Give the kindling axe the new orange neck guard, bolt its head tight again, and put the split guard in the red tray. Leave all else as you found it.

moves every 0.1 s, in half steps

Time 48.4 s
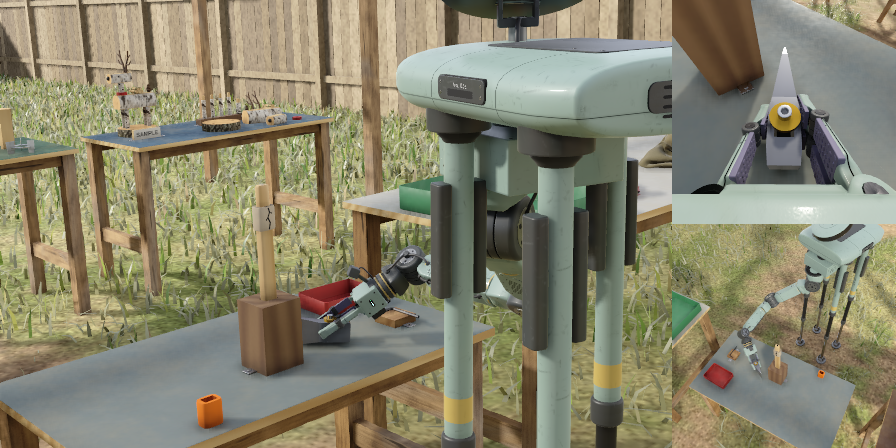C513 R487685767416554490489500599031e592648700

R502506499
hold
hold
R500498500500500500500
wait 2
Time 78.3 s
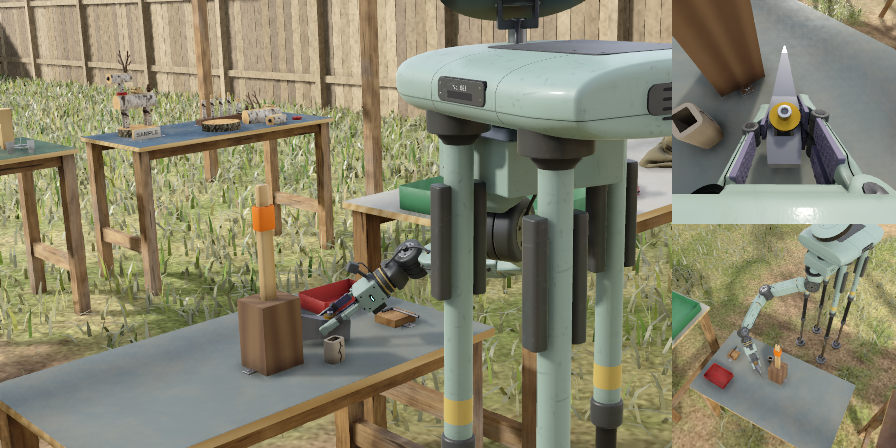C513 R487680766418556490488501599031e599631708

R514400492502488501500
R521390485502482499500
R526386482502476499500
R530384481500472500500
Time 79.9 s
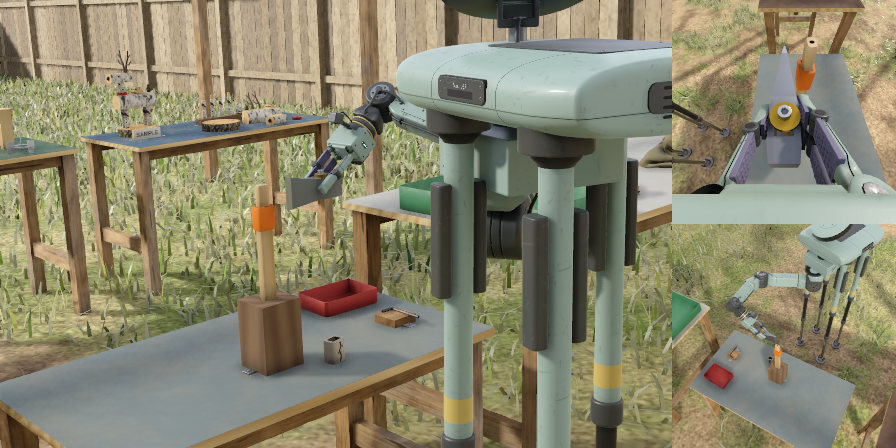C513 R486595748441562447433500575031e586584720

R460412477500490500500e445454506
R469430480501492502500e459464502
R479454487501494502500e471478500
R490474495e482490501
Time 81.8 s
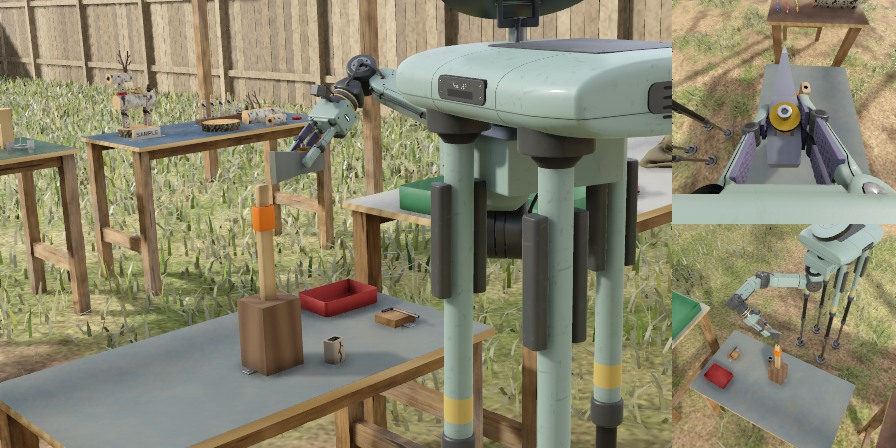C513 R479583744445562444430501571031e576576721

R469494486
R452496479
R433496472
R423494467
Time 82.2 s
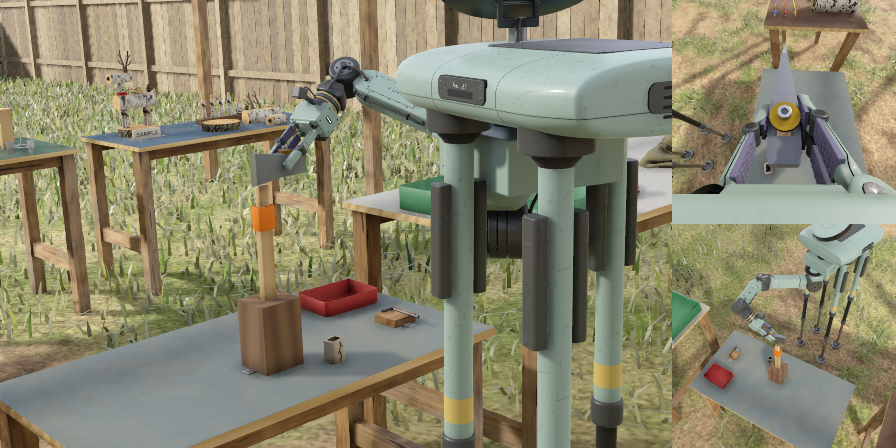C513 R470583740444562444429500571031e570576722

R428494470501500502500
R440496474e464488498
R462504484501500502500e475496501
R481512493e490506501
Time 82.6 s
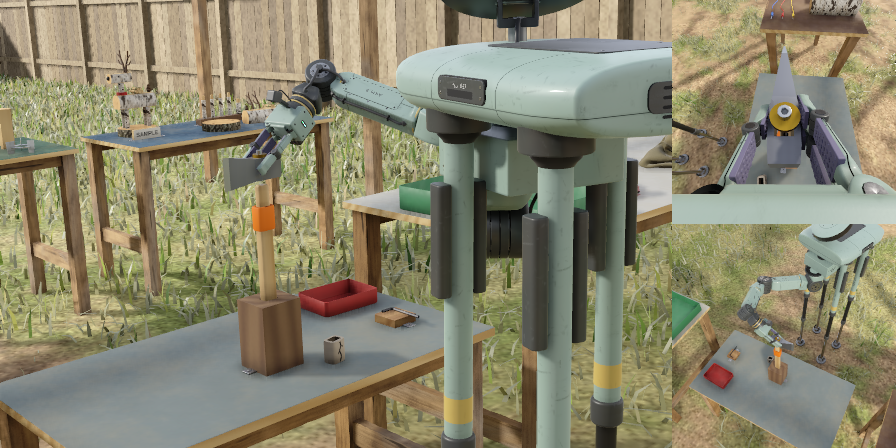C513 R456584735445562444429500570031e562574722

R496516499e502510501
R502514499e505510503
R502506499
R502502499
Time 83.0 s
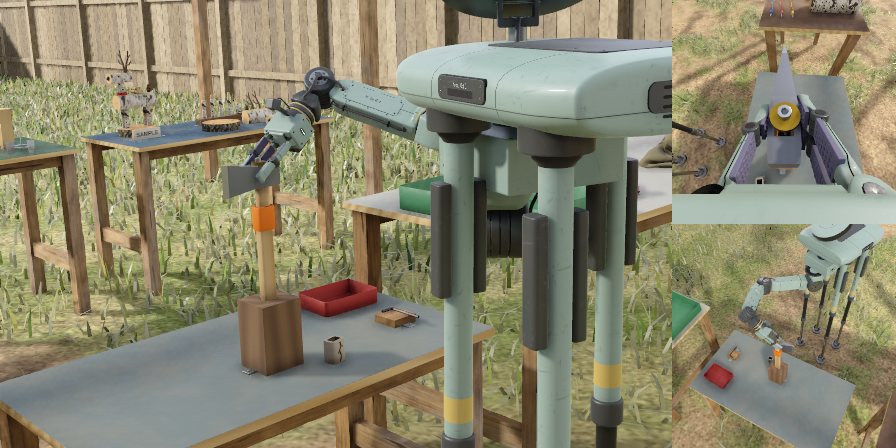C513 R456588735444562445429500571031e563577723

hold
hold
hold
R502500499
R502508499
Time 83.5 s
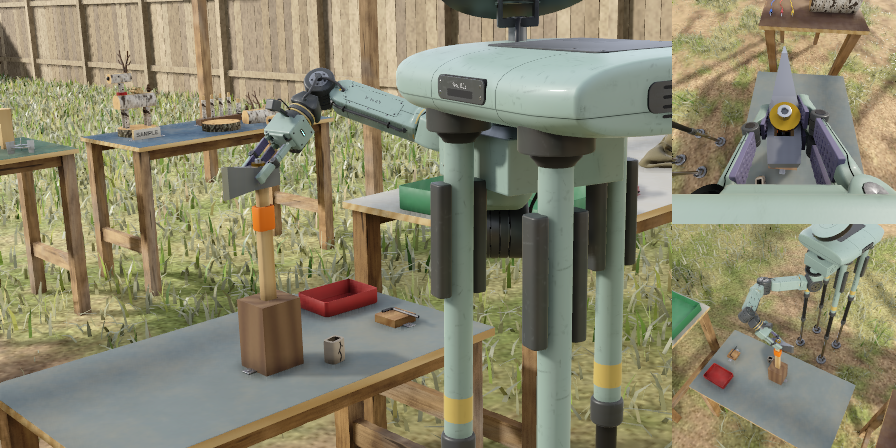C513 R456588735444562445429499571031e563577723

R502524499
R502534499498500499500
R504536501
R504528501
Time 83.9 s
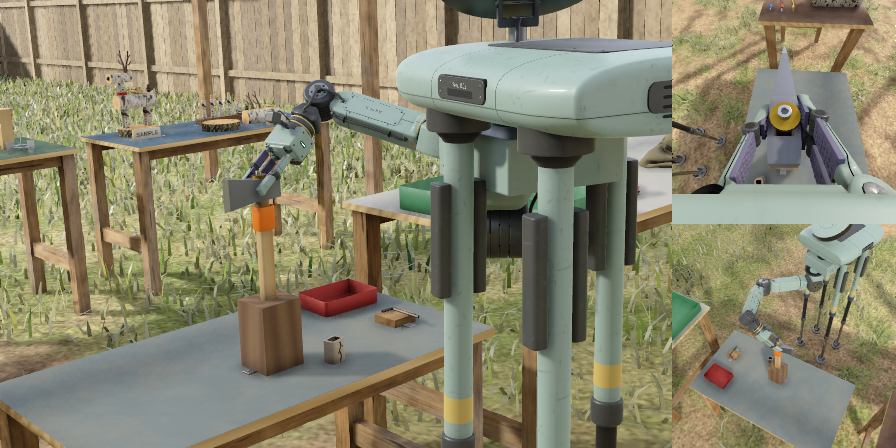C513 R456595735445562444429501571031e564581723

R504516499
R502506499
hold
hold
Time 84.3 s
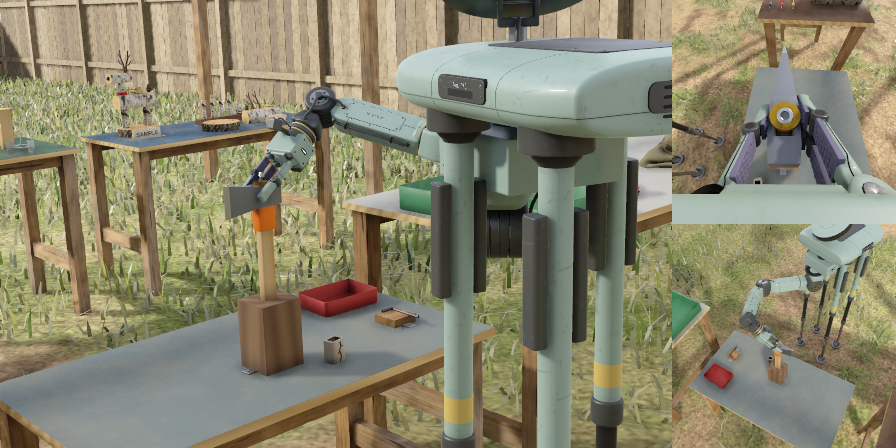C513 R456598735444562444429500571031e565583724

R502496499
hold
hold
hold
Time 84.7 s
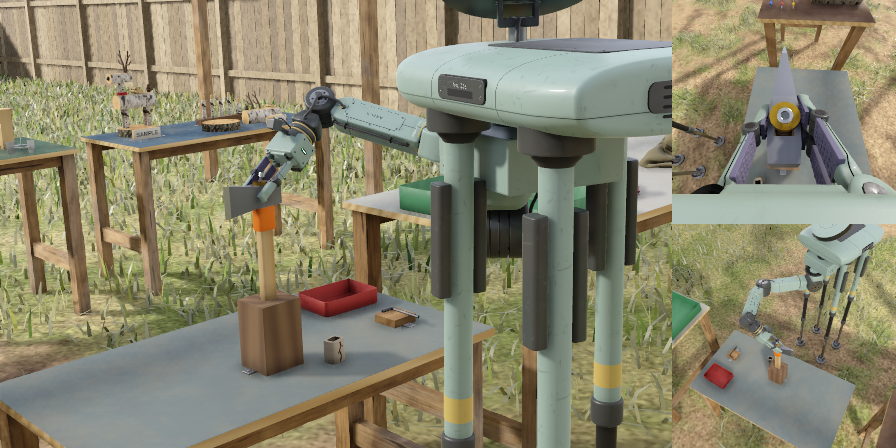C513 R456598735445562444429500571031e565582724

R500500500500500500514
hold
hold
hold
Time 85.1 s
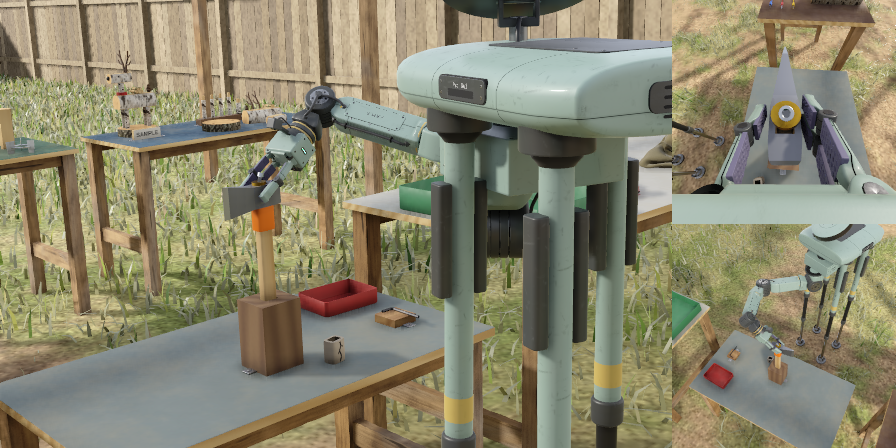C513 R456598735445562444429500571046e565582724

hold
hold
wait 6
R500498500505500494500
R501494502511500488500
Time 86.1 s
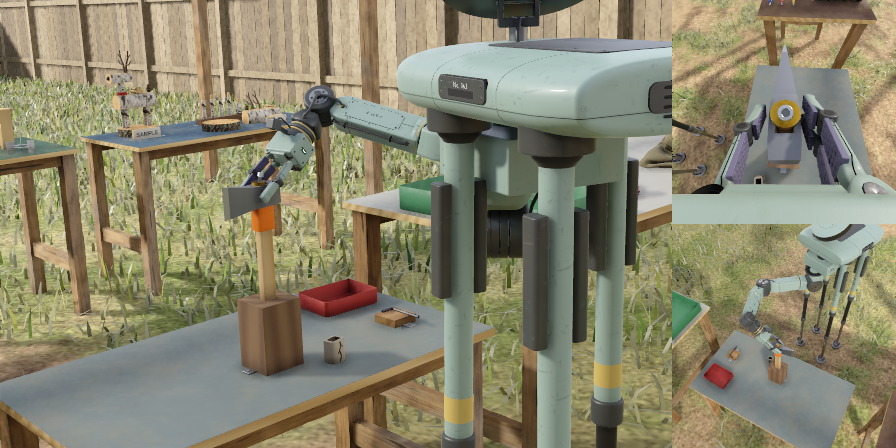C513 R456598735445563445429501571046e564582723

R503482503523500478500
R504474505534500469500
R506468505540500461500
R504464505544496459497
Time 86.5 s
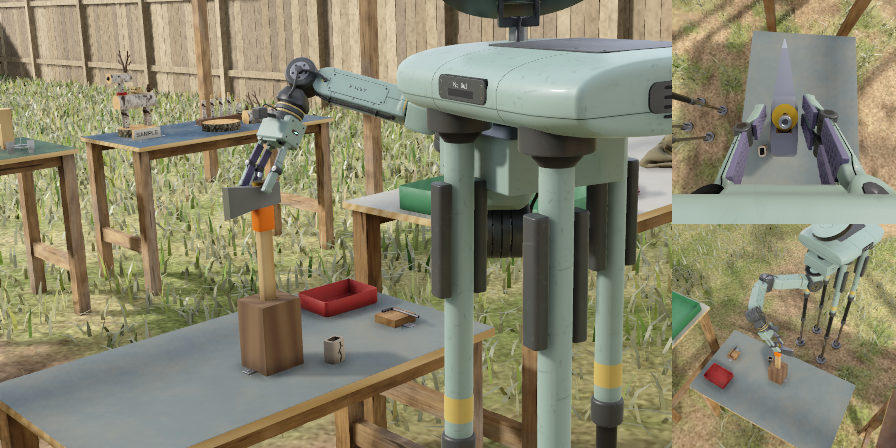C513 R457593736460582460429500571046e558567720

R504464507547484461500
R504466507548468465494
R503478503539444478500
R502490501529424491495
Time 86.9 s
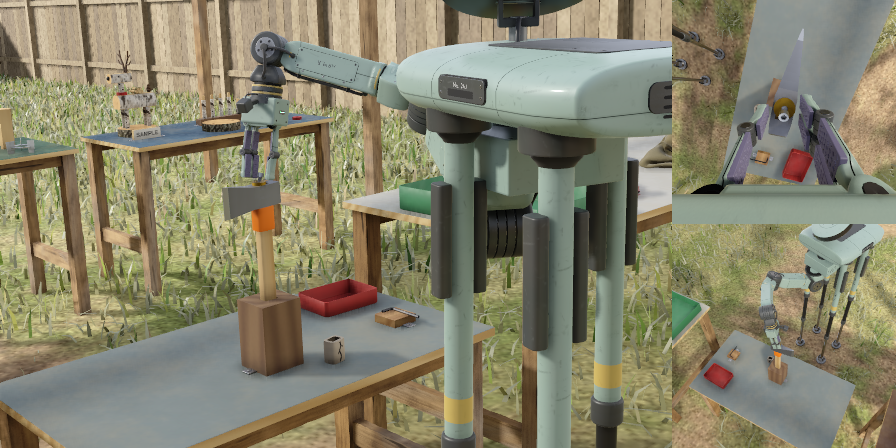C513 R458587737488598484411497546038e545554713

R502500501518408499500
R500500500515404500495
R499502498515398500500e478502496
R499502498513400502496
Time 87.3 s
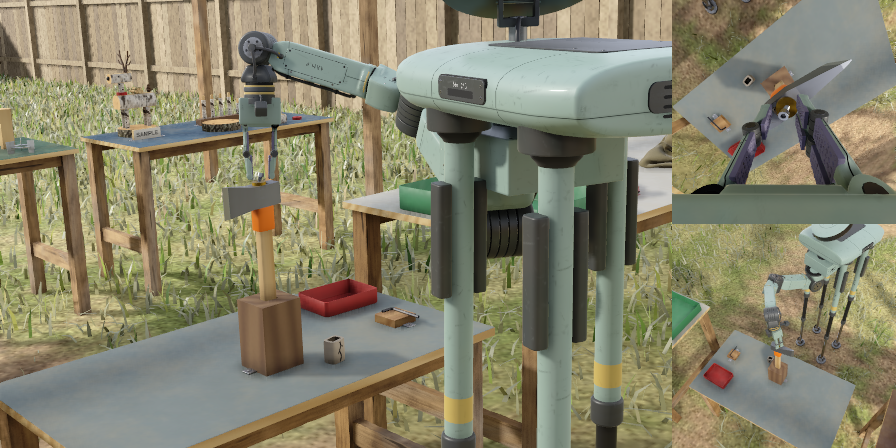C513 R458587737497599490402495479030e540555712

R500502500513400502500
R498500501513404500497
R498502501513414500500
R500500500509432502500
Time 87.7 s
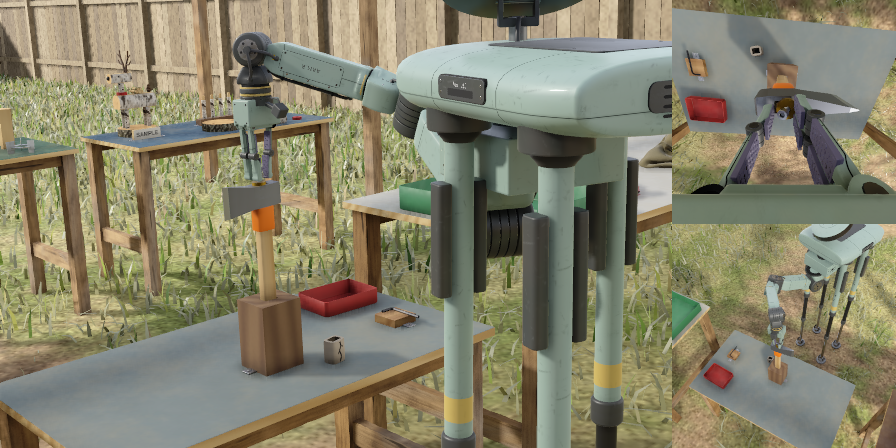C513 R458587737500600498434498425025e539556712

R501500502506456500500
R500500500504474499475
hold
hold
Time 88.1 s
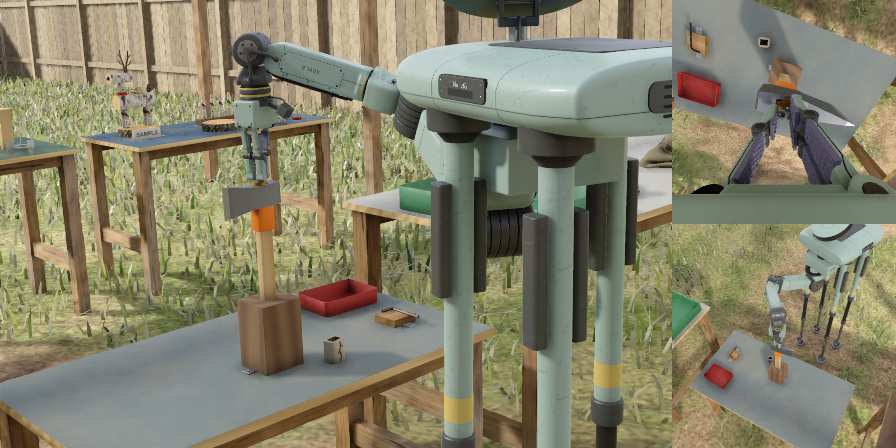C513 R458587737500600500448500415015e539556713

hold
hold
hold
hold
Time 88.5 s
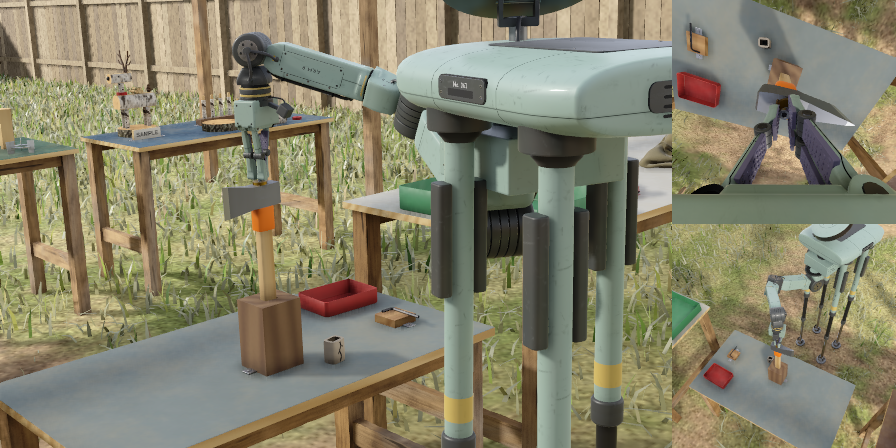C513 R458587737500600500448500415010e539556713

hold
R500498500
R500494500497500503500
R501494502491500511500
R503498503482500518500
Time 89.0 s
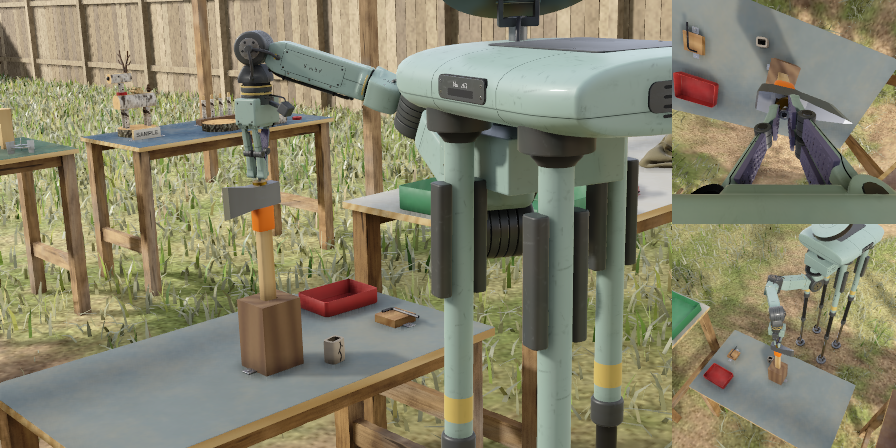C513 R458586737497600498448497415010e540557713

R506504505477500522500
R503506503477500522500
R503506503484500515500
R503504503492500509500
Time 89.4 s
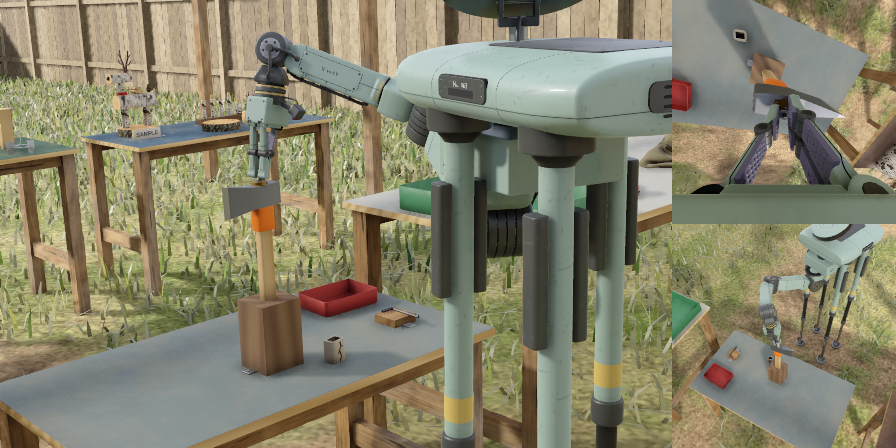C513 R459587738484597484449478417010e546562717

R503502503
R503502503
R503502503501500498500
R502502501503500495500
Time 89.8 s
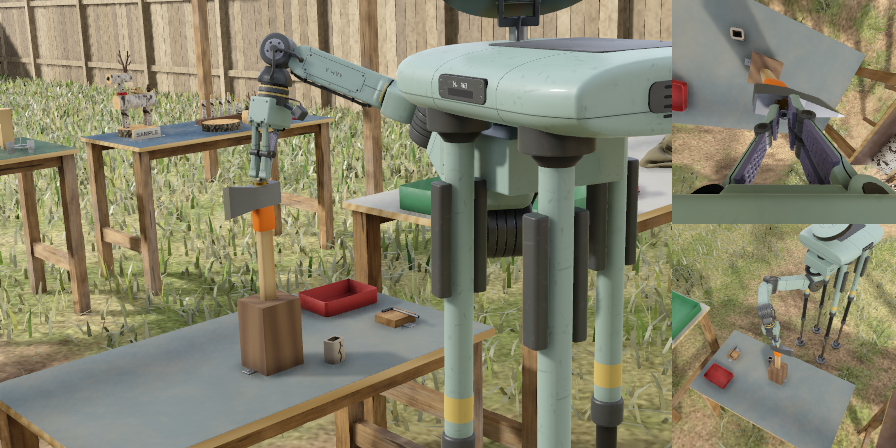C513 R459587739482597483450476417010e547563717

R500502500510500491500
R498502499514500485500
R494502495518500482500
R494502494518500482500
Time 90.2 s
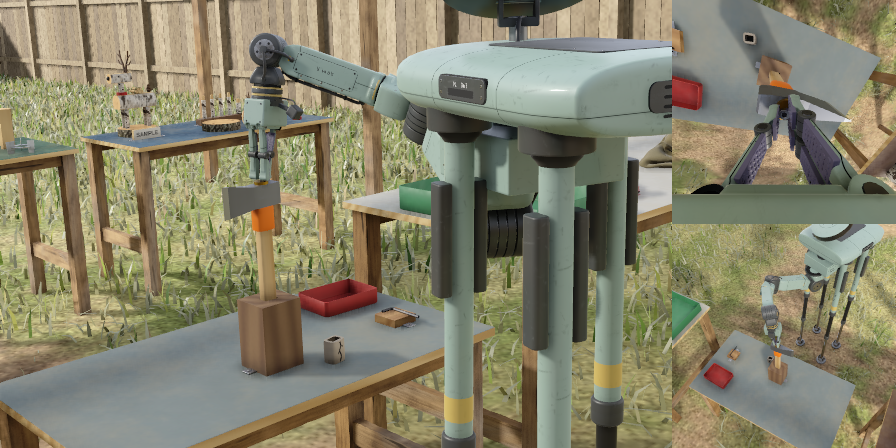C513 R459588738491599491448488416010e543560715

R494502494515500487500
R496502495512500490500
R497502497506500494500
hold
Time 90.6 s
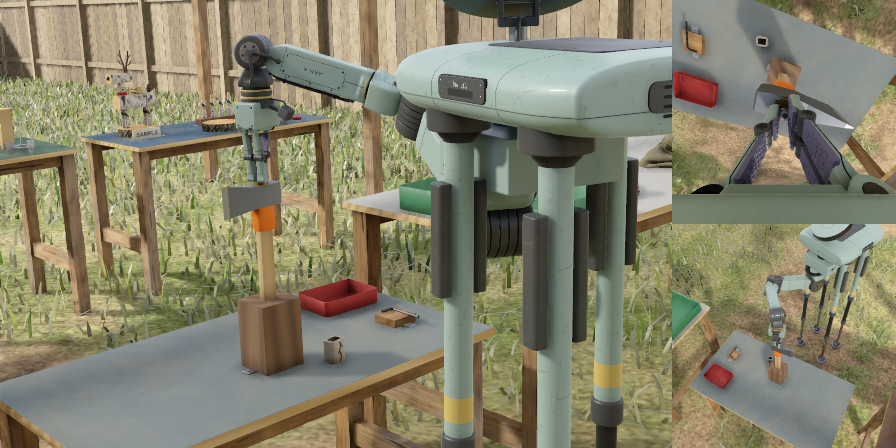C513 R458588737499600499448499415010e540557713

hold
hold
R500500500500514500500
R500500500500536500500
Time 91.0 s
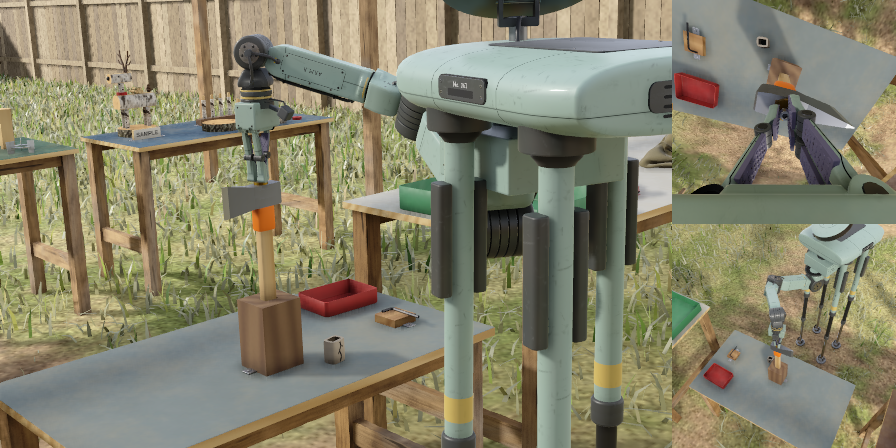C513 R458588737499600500445499417010e540557713

R500500500500570500500e504484493
R502500499500598500500
R502500499500612500500
R499502498498614501500
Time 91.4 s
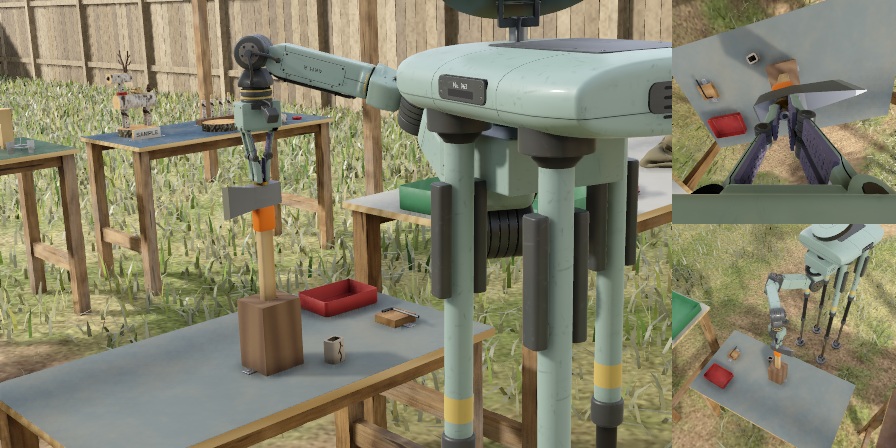C513 R458588737499600500407500463009e541554712

R499500498498618501500
R499500498498618501500
R500502500500616500500
R500502500498616501500e500498500
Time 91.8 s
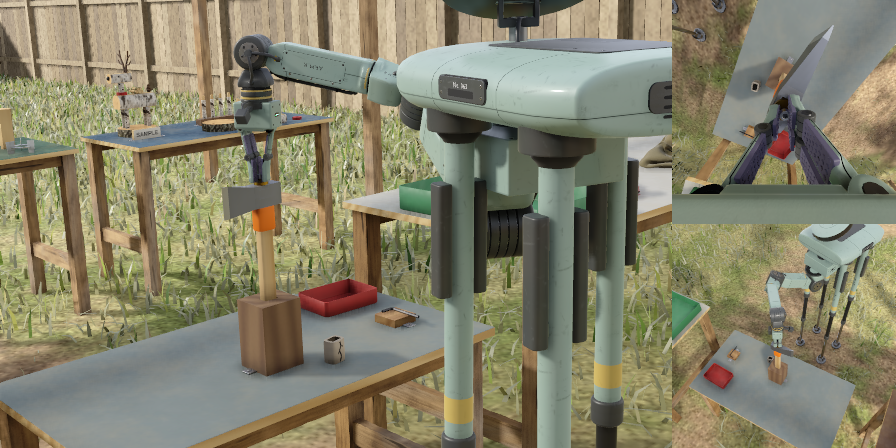C513 R458588737499600500410499543009e541551710

R499502498498616501500
R498502499498616501500e499508504
R498502499500616500500
R498502501498618501500
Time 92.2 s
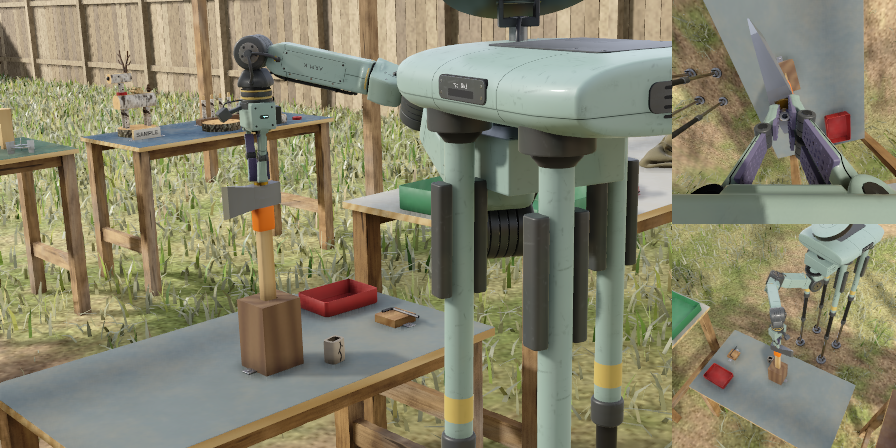C513 R458588737499600500470500595010e541551711

R500500500498616501500e498500501
R500502500498616501500
R498502501498618499500e496504501
R498502501498618499500e497508503
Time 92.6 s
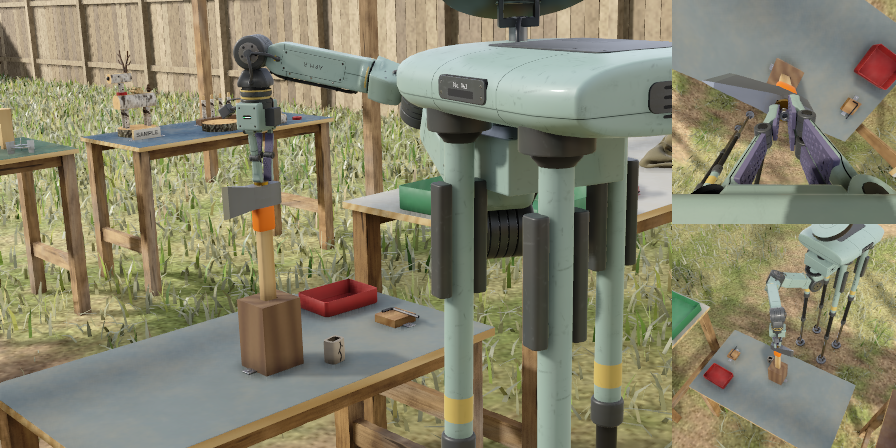C513 R458588737499600500549501587010e541550710

R498502501500618500500
R498502501500618500500e501496498
R500502500500618500500e501504502
R500502500498616501500
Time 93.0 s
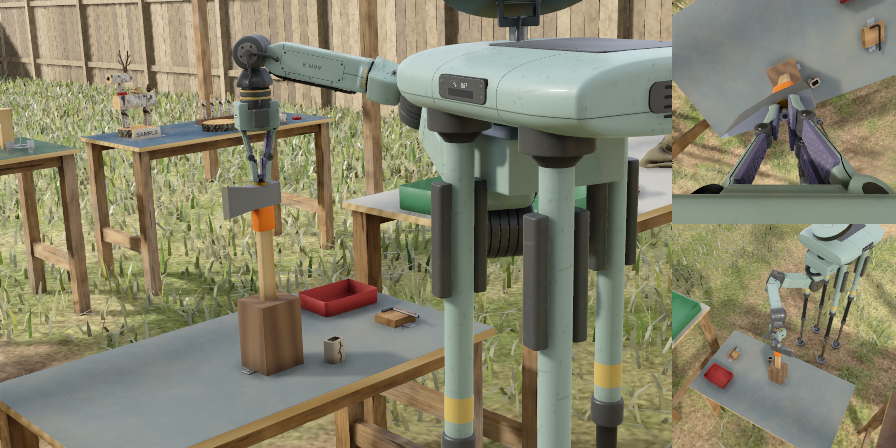C513 R457588737500600500597500522010e541551710

R501502502498616501500e501496498
R501502502498616501500e501502502
R500502500500616500500
R500502500500616500500e499504502
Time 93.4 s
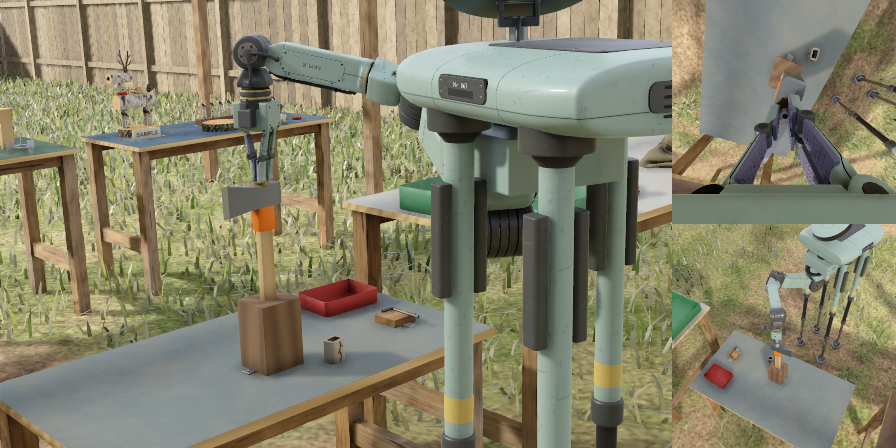C513 R457588737499600500583500445010e541550710

R501502502500618500500e499506502
R501502502498612501500
R501502502498586501500
R500502500500558500500
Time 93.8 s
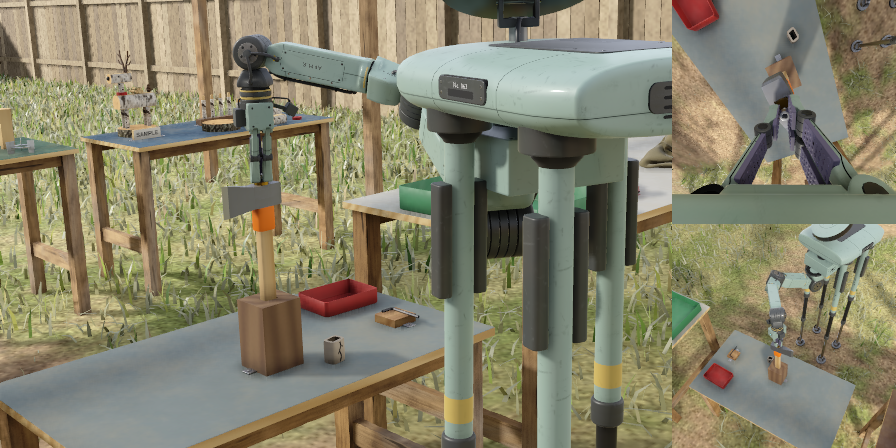C513 R458588737499600500523500403010e541550710

R500502500500528500500
hold
hold
hold
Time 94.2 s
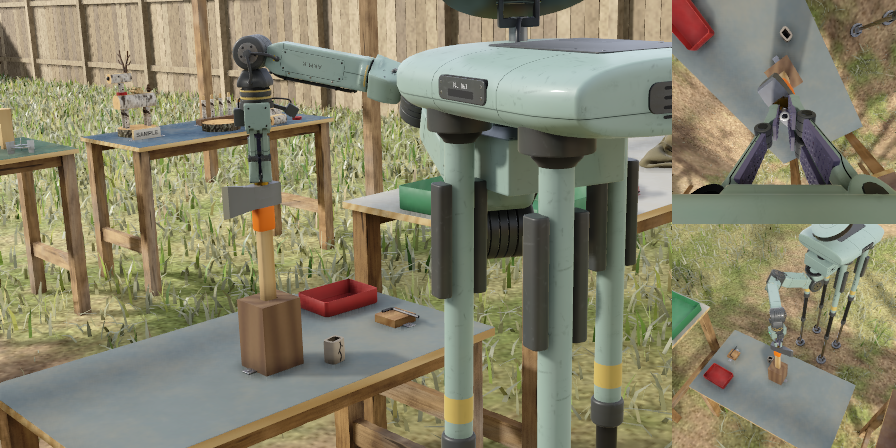C513 R458588737499600500511500401010e541550710

R500502500500484500510
R500502500500464500500
R498502501500430500500
R498502501500400500500
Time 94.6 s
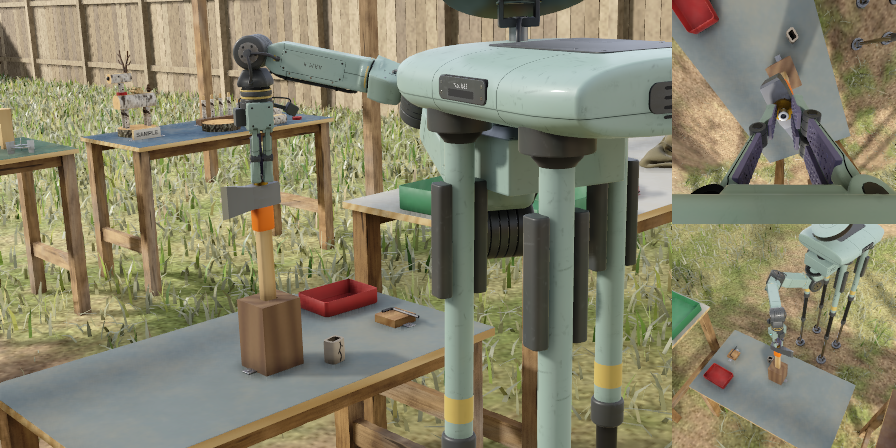C513 R458588737499600500535500406020e541551710

R498502501500384500500
R501502502500382500500
R500502500502382499500
R500502500502382499500
